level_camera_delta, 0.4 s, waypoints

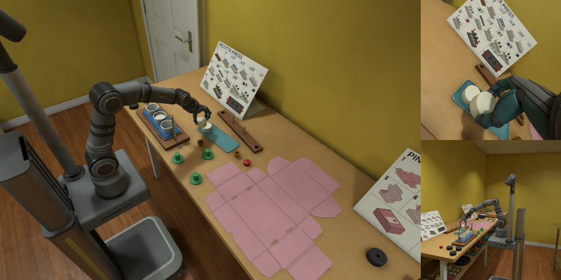R -47 790 930, 0 100 0, 79 -1 61, 46, tips 13 11 105, 20 69 106, 6 69 105. Base. Camera 1780, 0 71 71, 100 0 0

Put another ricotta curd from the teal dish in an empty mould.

R391478515499470500485t500505499i500498499m500496499 B500500500
